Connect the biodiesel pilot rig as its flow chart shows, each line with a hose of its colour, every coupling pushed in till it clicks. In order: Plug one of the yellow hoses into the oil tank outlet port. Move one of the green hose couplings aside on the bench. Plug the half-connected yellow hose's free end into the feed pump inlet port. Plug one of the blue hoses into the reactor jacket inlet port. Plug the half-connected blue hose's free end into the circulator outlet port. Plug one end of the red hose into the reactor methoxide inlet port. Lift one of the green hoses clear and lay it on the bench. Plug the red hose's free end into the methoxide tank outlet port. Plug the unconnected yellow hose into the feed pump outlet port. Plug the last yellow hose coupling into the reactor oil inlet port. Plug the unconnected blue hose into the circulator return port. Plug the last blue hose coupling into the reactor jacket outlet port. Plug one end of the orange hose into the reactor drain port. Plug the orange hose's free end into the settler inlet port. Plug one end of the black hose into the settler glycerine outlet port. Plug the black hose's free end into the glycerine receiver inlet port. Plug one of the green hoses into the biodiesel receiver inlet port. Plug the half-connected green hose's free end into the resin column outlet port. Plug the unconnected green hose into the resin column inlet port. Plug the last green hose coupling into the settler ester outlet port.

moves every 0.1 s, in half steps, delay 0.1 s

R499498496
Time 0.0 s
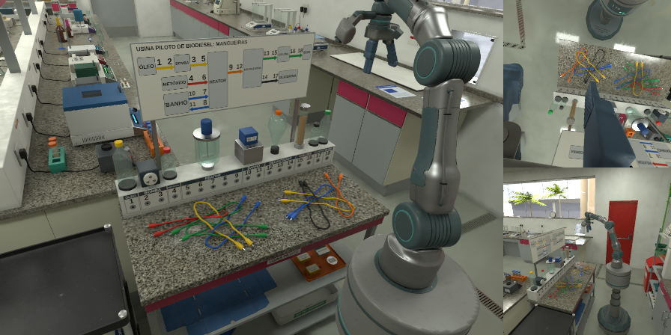C533 R606582528500600500406500467090e617549440

E491494
E472480
E453466
E449463
E463473
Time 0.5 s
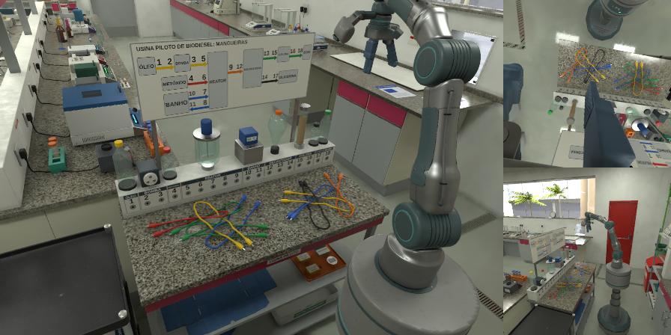C533 R606582528500600500406499467090e617549440

hold
hold
hold
hold
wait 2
R482502490502500501460
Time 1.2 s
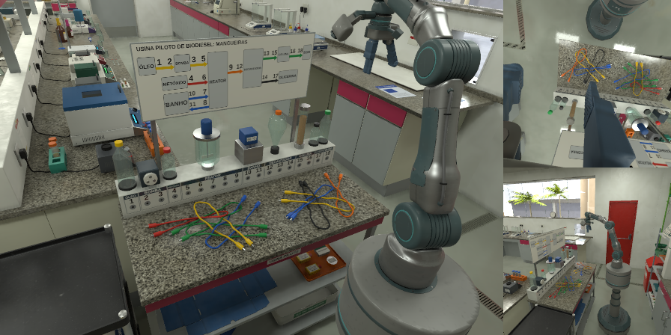C533 R606582528500600500406499467090e617549440

R461508478502498501460
R434514464504496501460
R414520454506496502460
R398526447506496502500
R391528444506496502500
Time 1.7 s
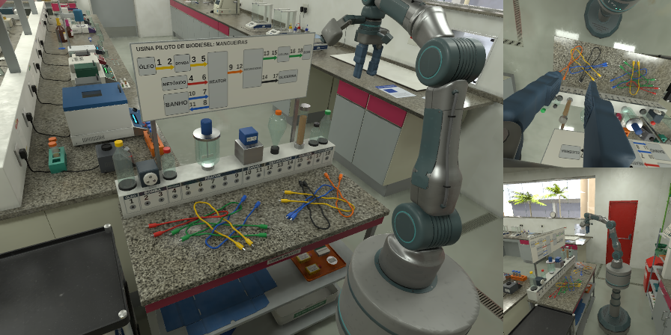C533 R594585522499600502406500465033e615546432

R387528443507496503500
R387528444507496505500
R389528444507494505500
R389530445505494504500
R389530444505494504500
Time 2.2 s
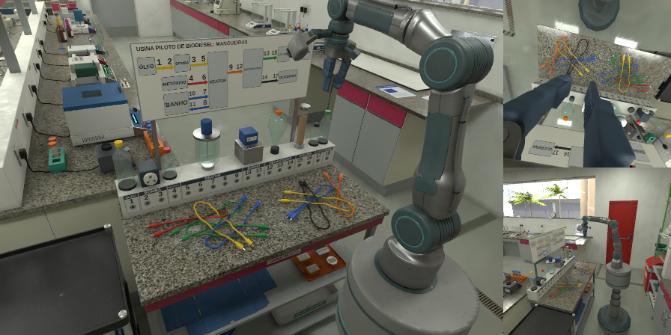C533 R565593509498600508408501462026e612544422

R389530444506496505500
R390528443506496505500
R394526444504496506500
R402526451504494506500
R414524456505494504500
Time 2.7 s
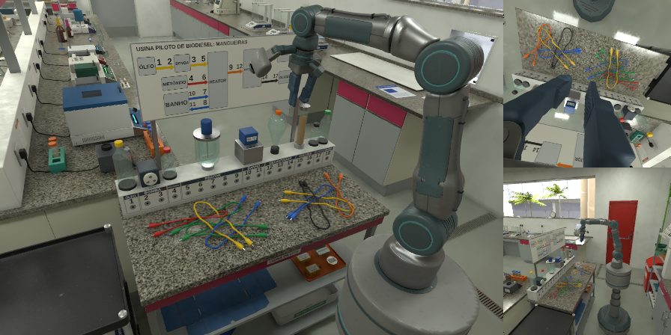C533 R537601494495599513409501458026e606544420

R431518464
R446512470503498504500
R461508480
R476504485
R488502492501498503500
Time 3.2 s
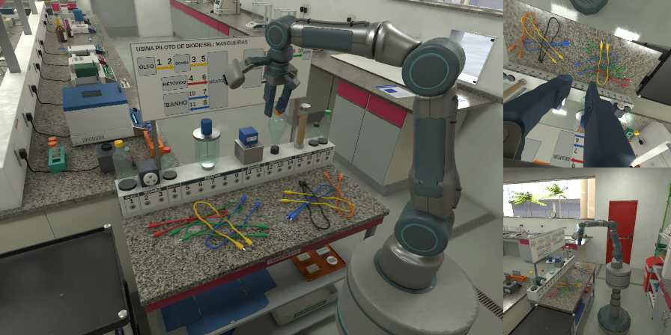C533 R519606486493599516410501456026e600546420

hold
hold
hold
hold
hold
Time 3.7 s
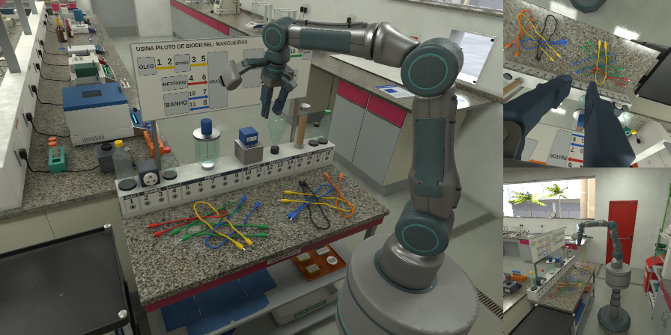C533 R517607485492598516411500455026e599546420

hold
R505496498
R506494497
hold
R505496498
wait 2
E505506
E522526
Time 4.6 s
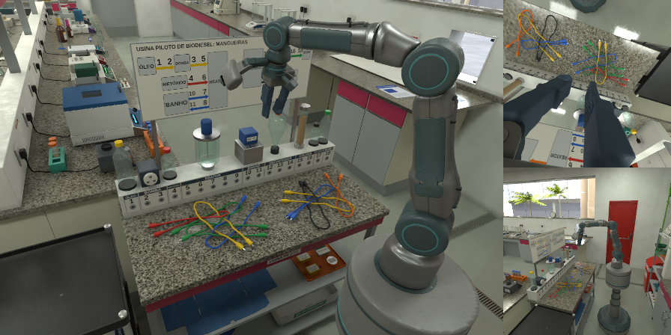C533 R518606485492598516411500455026e599546420

E549558
E577591
E597614
E602620
E590606
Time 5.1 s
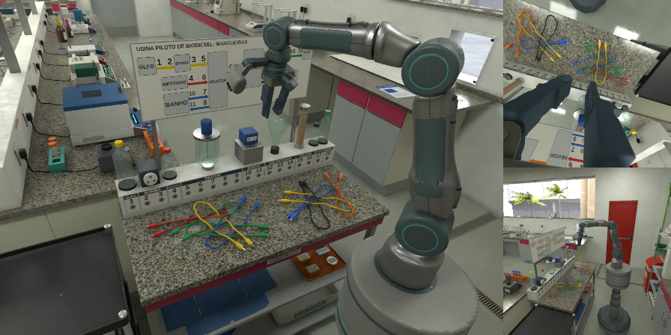C533 R518606485492598516411500455026e600546420

E564575
hold
hold
hold
hold
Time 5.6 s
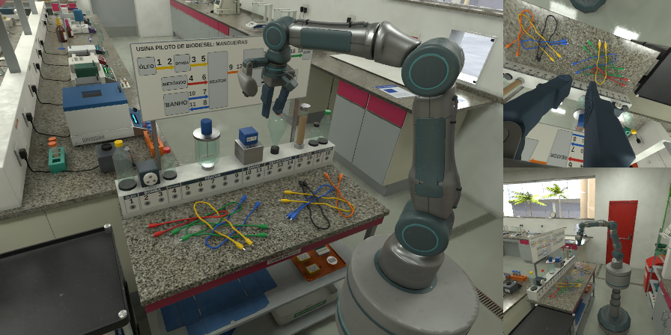C533 R518606485492598516411500455026e600546420

hold
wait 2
R504500497
R504508497e496512503
R504520497e496524503
R503530499e496536503
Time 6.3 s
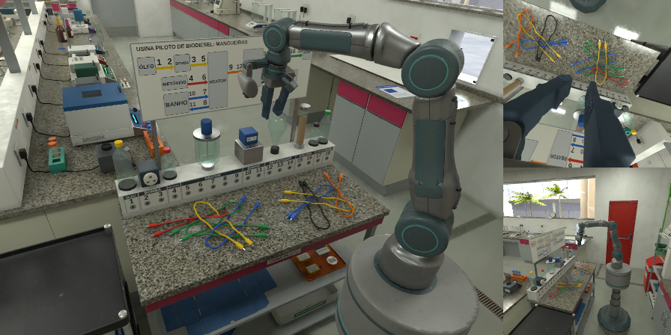C533 R518608485492598516411500455026e600546420

R503538499e496542503
R504548497e499546502
R504554497e499546502
R504546497e499544502
R503540499e496544503
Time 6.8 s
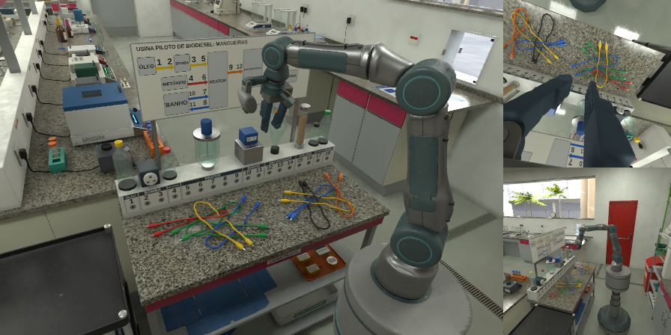C533 R518620485492598516411500455026e599557420

R503538499e498544504
R504542500e496544503
R505540498e499544502
R504540497e499544502
R504542497e497544501
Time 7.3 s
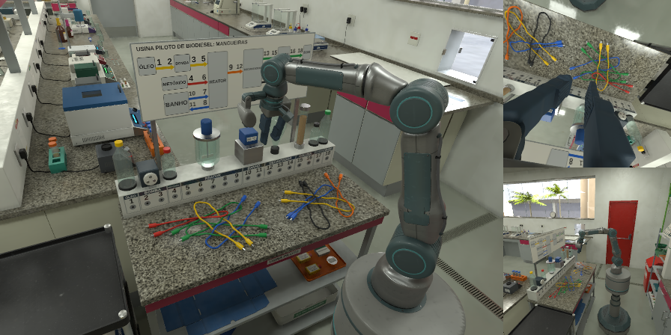C533 R518631485492598516411500455026e599568420

R503540499e496544503
R503540499e496544503
R503540499e496544503
R504540497e497544501
R504540497e499544502
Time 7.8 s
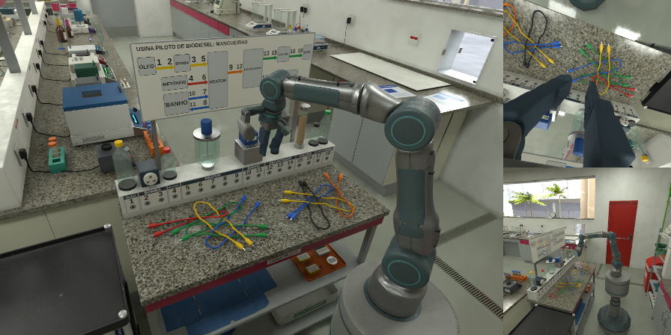C533 R518643485492598516411500455026e599579420

R504538497e499544502
R503540499e496544503
R503540499e496544503
R503540499e496544503
R504538497e499544502
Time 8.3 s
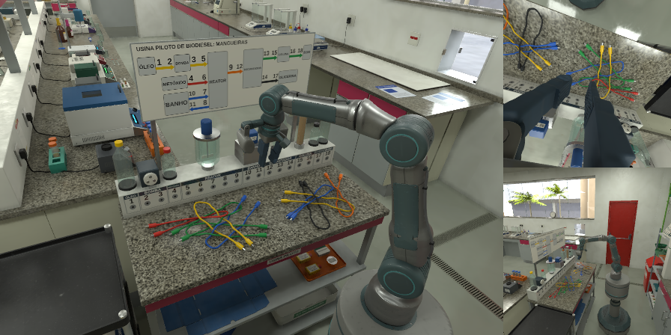C533 R518654485492598516411500455026e599590420

R504532497e499544502
R503522499e497538501
R503510499e496524503
hold
hold
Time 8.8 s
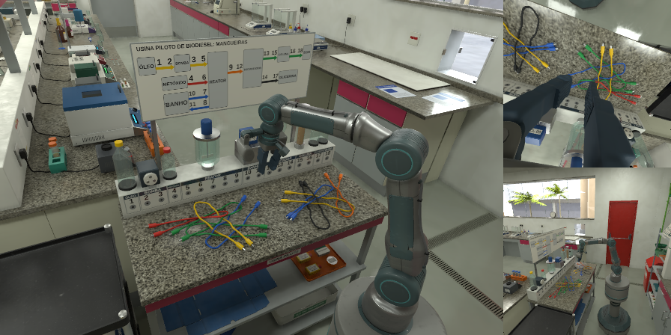C533 R518660485492598516411500455026e599600420

hold
hold
R513508500499512502504
R525516499499526502500
R542526500497540501500
R551534501497554503500
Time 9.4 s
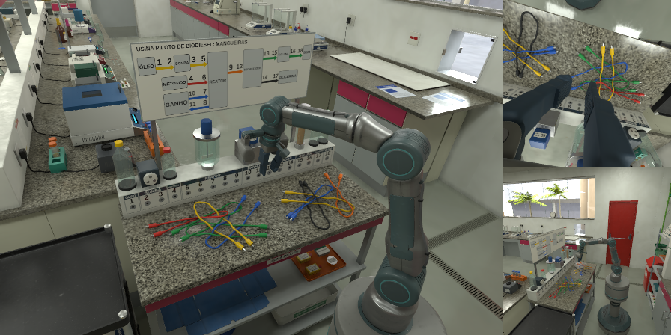C533 R520662485493599516407500463028e601600419

R560542502497564503500
R565544501497568504500
R568544501498568504500
R566544501498570506500
R565546501499570506500
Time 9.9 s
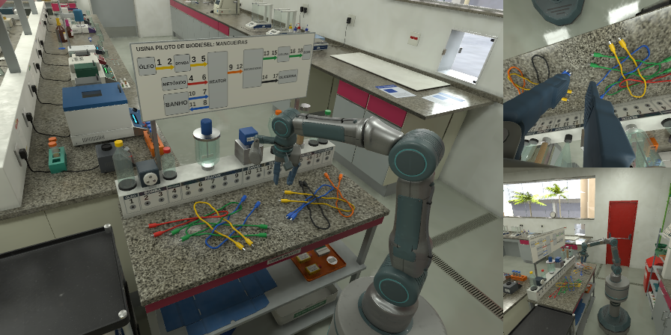C533 R534673486499599515402496517030e607598416

R565546501499570504500
R567546503500570504500
R567546501500570504500
R565546501501570504500
R565544502504570504500
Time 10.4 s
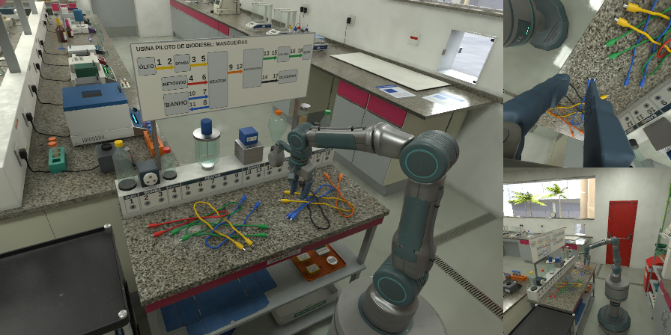C533 R551686487503599513431492572030e613597413

R565544503505570504500
R566544500503570504500
R565546500503570503500
R564546500505568503500
R565546498506568503500
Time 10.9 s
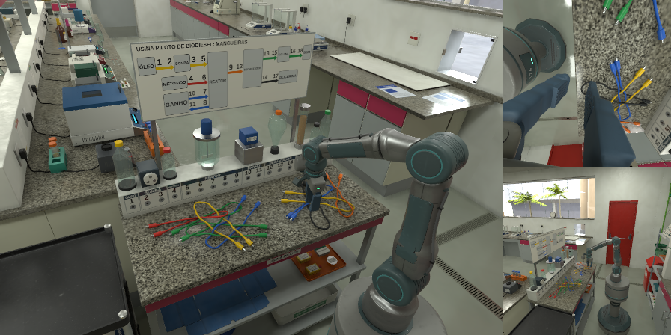C533 R567698488507599512488489599030e616597412

R566544496506568502500
R562540497504562500500
R554534495504554499500
R544530492504546499500
R538524491504536500500
